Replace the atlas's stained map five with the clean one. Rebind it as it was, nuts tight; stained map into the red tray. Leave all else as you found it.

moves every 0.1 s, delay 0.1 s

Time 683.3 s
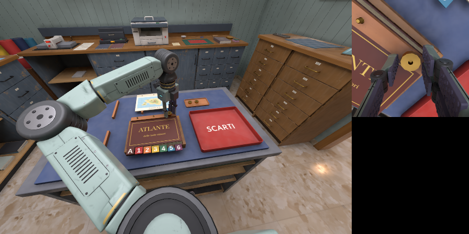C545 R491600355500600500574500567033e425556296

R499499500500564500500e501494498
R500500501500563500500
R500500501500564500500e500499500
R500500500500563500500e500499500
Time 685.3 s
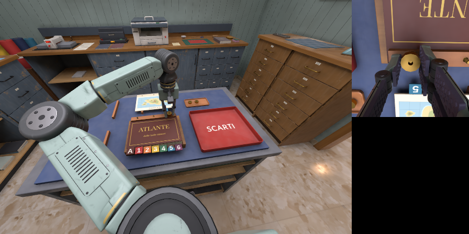C545 R491600356500600500401500484025e425556296

hold
R500500500500496500500
R500500500500475500500
R500500500500452500500
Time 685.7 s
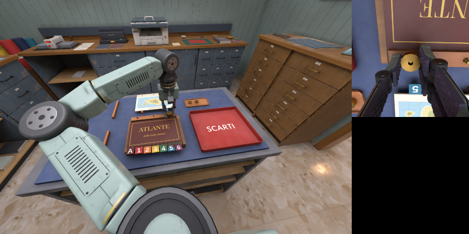C545 R491600356500600500402500482024e425556296

R500500500500439500500
R500500500500436500500
R500500500500436500500
R500500500500436500500e502491497
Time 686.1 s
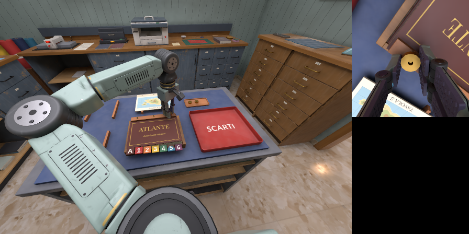C545 R491600356500600500441500419024e426550293

R500500500500437500500e502495499
R500500500500437500500e500501501
R500500500500436500500e501498500
R500500500500437501500e500502501
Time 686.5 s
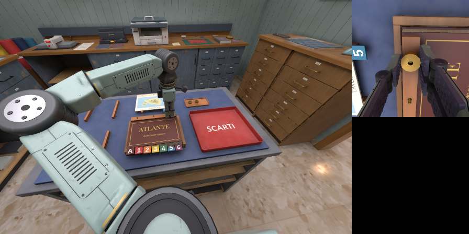C545 R491600356500600500527500404024e427547292

R500500500500437501500e501498500
R500500500500436500500e500502501
R500500499500436500500e500498499
R500500499500437500500e500502501
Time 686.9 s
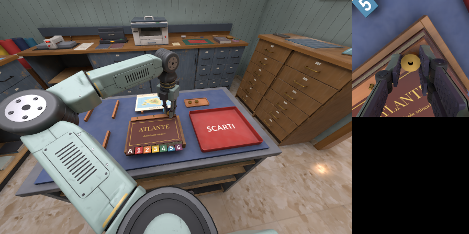C545 R491600356500600500592500462024e427547292

R500500499500436500500e500498499
R500500499500436501500e500502501
R500500499500436501500e501498500
R500500500500436500500e500503501
